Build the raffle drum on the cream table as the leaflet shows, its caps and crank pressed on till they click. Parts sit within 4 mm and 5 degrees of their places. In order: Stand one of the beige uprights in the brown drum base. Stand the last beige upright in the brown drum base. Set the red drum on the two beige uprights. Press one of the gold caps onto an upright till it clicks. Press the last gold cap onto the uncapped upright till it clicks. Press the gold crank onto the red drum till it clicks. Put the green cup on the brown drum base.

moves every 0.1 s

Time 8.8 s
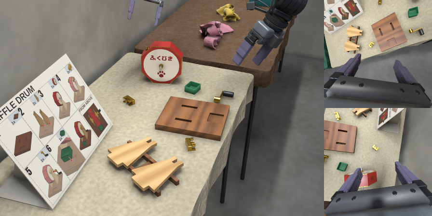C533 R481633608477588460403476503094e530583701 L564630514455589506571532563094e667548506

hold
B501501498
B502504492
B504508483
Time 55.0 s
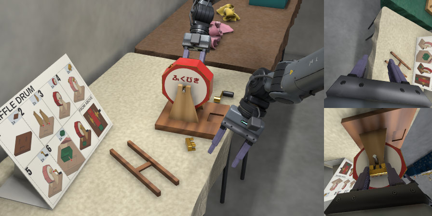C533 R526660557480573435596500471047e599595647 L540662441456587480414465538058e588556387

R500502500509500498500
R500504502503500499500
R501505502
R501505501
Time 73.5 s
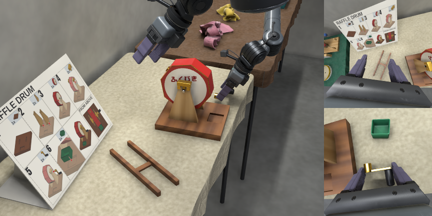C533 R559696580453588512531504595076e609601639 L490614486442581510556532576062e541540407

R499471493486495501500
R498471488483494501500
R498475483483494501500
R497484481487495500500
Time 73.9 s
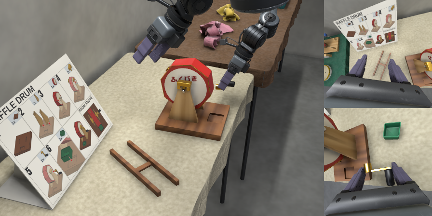C533 R558684575452587488523526594076e610591651 L490614486442581510556532576062e541540407

R497493484491496500500
R498497490
hold
hold
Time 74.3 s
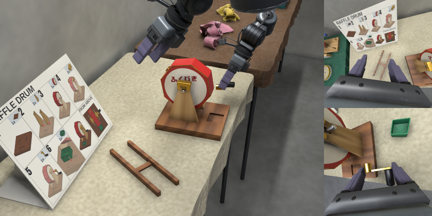C533 R557683571453586482521531593076e609589653 L490614486442581510556532576062e541540407

hold
hold
B500495506
B500485516
B500474527
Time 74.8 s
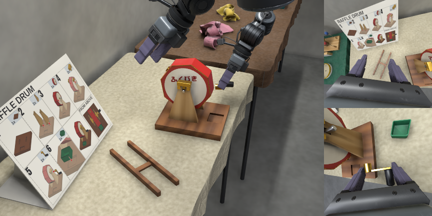C533 R557683572453586480519531593076e606590655 L491614486441581508555532578062e544540408

B500465538
B501456547
B502449555
R499500502 B502443562
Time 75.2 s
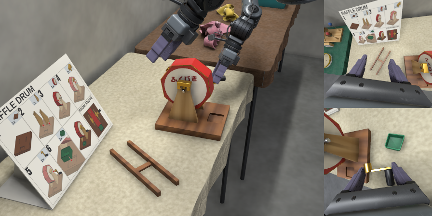C533 R550683585457586473503531595076e589590672 L499614489441581499541532585062e561540418

B502438568
B503435571
B504433572
B503433572
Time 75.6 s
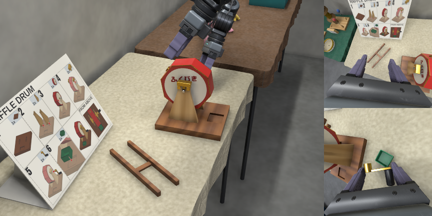C533 R537683599464586465483531593076e557590691 L509614494442581486522532592062e584540438

B503435570
B503439567
B503444561
B502451554
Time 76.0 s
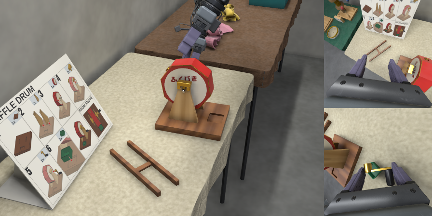C533 R525683608470586459467531589076e524590704 L515614500446581476505532595062e602540461

B501458546
B500466536
B500476525
B500487515
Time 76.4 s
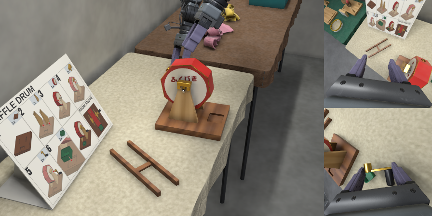C533 R516683613476586456456531584076e504589708 L519614505449581470494531595062e610540476

hold
hold
hold
hold
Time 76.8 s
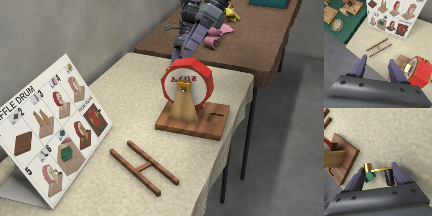C533 R516683612476586455456531584076e503590708 L520614504449581469493532595062e610540477

hold
hold
R506498488497497496500 L500503501505497499460
R512497474493494491500 L500508504511494498460
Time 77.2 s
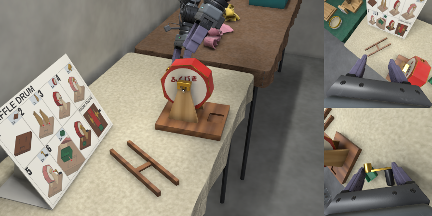C533 R518683609481586452455536582076e502590708 L520615504451583472491527596061e610540477

R516495460490491486500 L499519508516490496460
R519493454488488482500 L498532512519487494460
R518492455487487480500 L497542515522487494460
R515492461486486479500 L497547516523488494500
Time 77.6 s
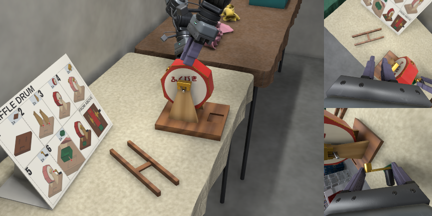C533 R526680590512576437455561565076e497592701 L519630510462592491474499596019e607546478

R513492468485486479500 L499549515524489492500
R509493474484487479500 L499548514524490492500
R507493478483488480500 L498547513524490492500
R506493481483488481500 L499545512524491491500e487522509
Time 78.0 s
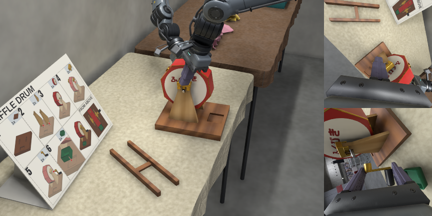C533 R530677579545551427468586539076e494594692 L518651516473594520457469585000e604557481

R504493484482489481500 L499541513524491490500
R502493486482490481500 L499536514523491490500
R502493489482491483500 L501531516521492490500
R501493490483492485500 L501525516519494490500
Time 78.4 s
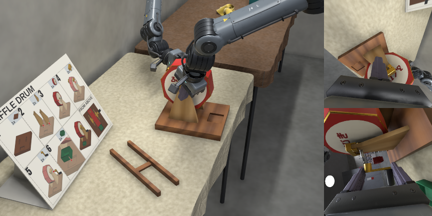C533 R531675574564520426487598515076e493600677 L518665522481587545443453567000e595567487

R499494493487495488500 L501516512515495492500
R498495495491497492500 L500509508510497494500
R500498499495498496500 L501504504
R501500500 L500501502501500499500
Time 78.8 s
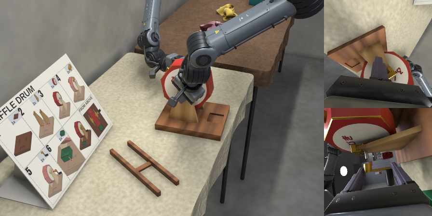C533 R531673572570500428500600500076e494603666 L518670526486580559436448556000e589571491

hold
hold
L500500499
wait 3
R499500496500501499500 L500503504
R498500492 L500506509
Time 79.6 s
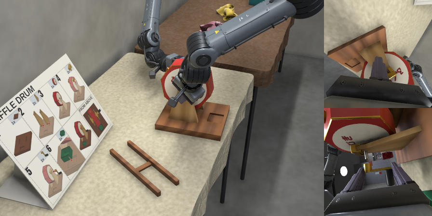C533 R531673572570500428500600500076e494603666 L518670526486580558435448556000e589572492

R498500492 L501507512
R498500494 L500506510
R498500496 L500504506
R499500496
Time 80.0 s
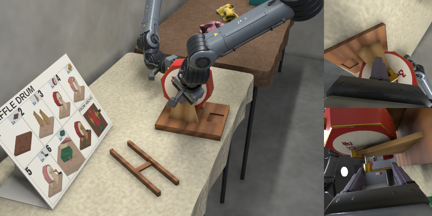C533 R530673569569499428500600500076e494603663 L518673530486580559435448556000e589574493

R499500493
R498499492
R498500494
hold
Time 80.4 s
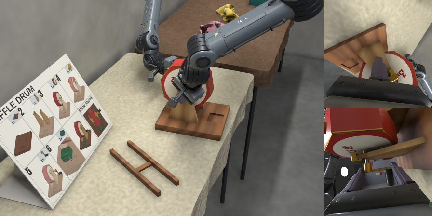C533 R529673566569499428500600500076e495604661 L518673530486580558435448556000e589574493

hold
hold
R499499498 L500500502
R498499495 L501501505
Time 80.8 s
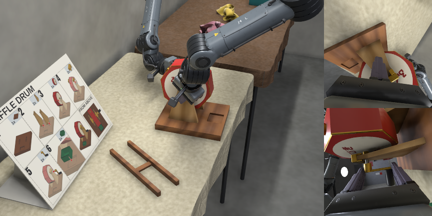C533 R529673565569499428500600500076e495604660 L518673531486580558435448556000e589574493

R498498493 L501501506
R498498493 L502501507
R497498492 L502502509500500500500
R497497490 L503502511
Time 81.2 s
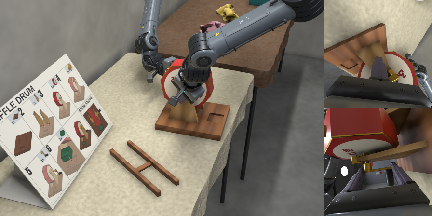C533 R529673564570499429500600499076e494603658 L518673531485581556435449556000e590574493

R496497488 L504502514
R496496486 L505503517
R495496484 L506503520
R494495483 L507504522
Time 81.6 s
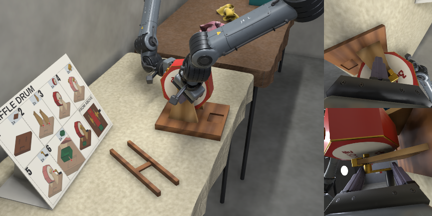C533 R529673563571499430501600499077e494603656 L518673531484582555435449556000e591574492

hold
hold
L507504522
hold
hold
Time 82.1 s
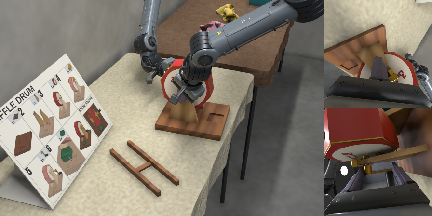C533 R529673563571500430501600500076e494603656 L518673531483582554435450556000e591574492

R496496489 L506503518
R497496491 L505503515
R498497494 L504502511
R498497496 L504502508
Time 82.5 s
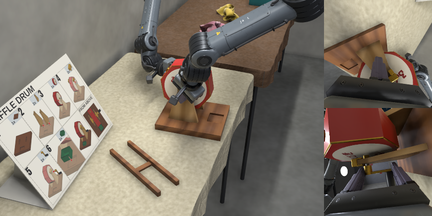C533 R529673563570500429500600500076e494603657 L518673531484581556435449556000e591574492

R499498498 L502501504
R500499500 L501500501
R500499503 L500500498
R501500505 L500499495
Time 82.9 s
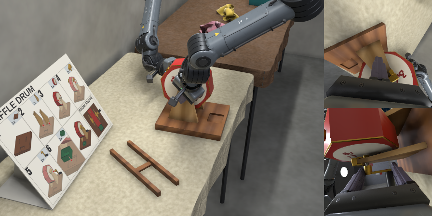C533 R529673564569500428500600500076e494603658 L518673530486580558435448556000e589574493

hold
hold
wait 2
R500500499 L499500499
R499500498499500501515 L499500498
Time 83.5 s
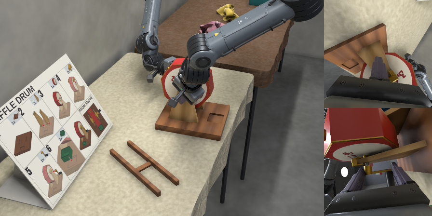C533 R529673564569499428501600500076e495604659 L518673530486580558435448556000e589574493

hold
L500500499
hold
hold
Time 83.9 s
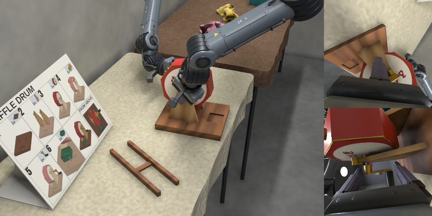C533 R529673564569500428500600499091e494604659 L518673529486580558435448556000e589574493

hold
hold
hold
R495500511 L500492491
R489500522501500500500 L500482482501499499500
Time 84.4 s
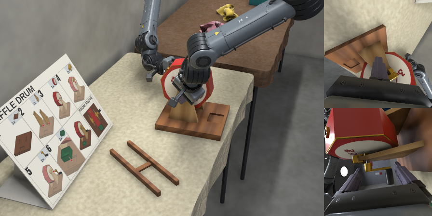C533 R527673567569500428500600499091e494603660 L518671526486580558435448556000e589573492

R485499524505502503500 L500470476500496498500
R485496520510505506500 L503461477499494496500
R484494518516509509500 L508454484498491494500
R482493516519513512500 L512452496498488492540
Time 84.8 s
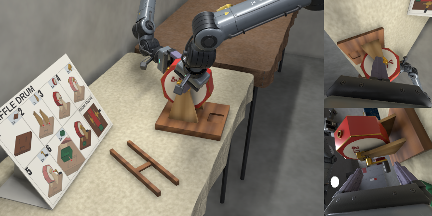C533 R520671576560521423489598518091e491598678 L520653518485582555426454548000e596564486

R478492515519516514500 L516456514497486491540
R475493515518518514500 L520464530497486491540e526488491
R471497514515521513500 L521474542498486492540e520494495
R467500514513522513500 L520481547498487493540e513499498
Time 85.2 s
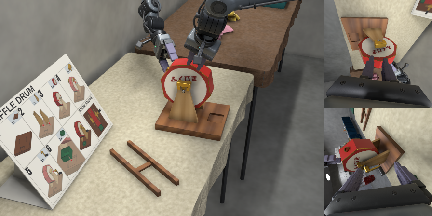C533 R508669582530551419480586546091e491589698 L528638532484587548412466533032e607559482

R462502520512522513500 L520488550498487493540
R456502528512522513500 L519492551499486493539
R455500537513519513500 L517497553499484494500
R457498543515514511500 L516502553499482494500
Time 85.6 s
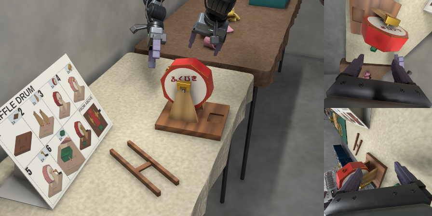C533 R492669593498566425481573565091e493581708 L535636552483589542405475515078e608563483

R460496547516511510500 L514510552500479494500
R462494548517511509500 L511518549501477494500
R465494547518513508500 L508528545503475495500
R467494543519515509500 L504535540504473496500
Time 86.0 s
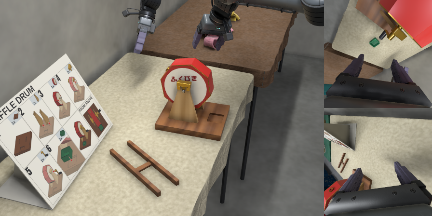C533 R473667616473582450487548587091e489568716 L540645576476590536404484476078e602576490

R474494534518517509500 L501542534504472497500e508537525
R481495524516518508500 L499546530505472497500e514535526
R489497513511515506500 L496548526506472498500e519534527
R495499505507511505500 L494550523507473499500e520532528
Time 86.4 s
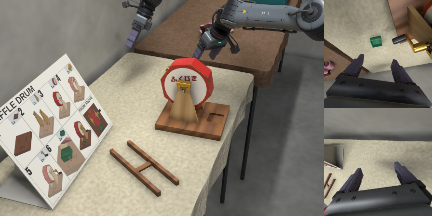C533 R465664625454586476505529596091e489568715 L539665589465588531422491438078e607591502

R498500502 L493549520508474499500e517527528
L492545515507477500500e512522527
L491534510505483501500
L493524505504488500500
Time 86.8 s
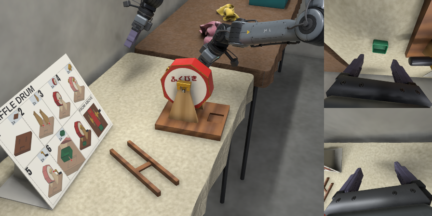C533 R465664626453585479507527596091e489570714 L536682596457586528445499417078e612602514

L496512500502494500500
L498504499
L499501498500500501500
hold
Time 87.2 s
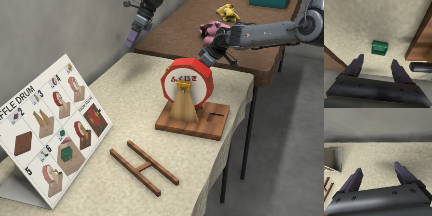C533 R465665625453585479507528596091e489570714 L535684596456585527447500415078e612603516

hold
hold
L496511502
L493523503
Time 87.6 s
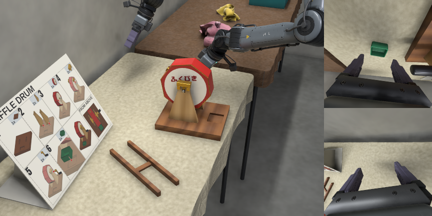C533 R465665625453585479507528596091e489570714 L534688596456585527447500415078e612604517

L492526505
L492523504
L494519503
L496514502
